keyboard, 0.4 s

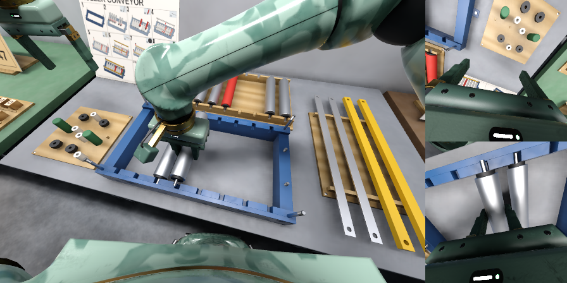R -66 329 176, -1 100 -2, -97 0 24, 37. L -375 205 372, 0 100 0, -100 0 6, 110. Base. Head 3 57. Camera 401, 0 84 54, 100 0 0

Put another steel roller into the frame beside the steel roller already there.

R> f10 x37
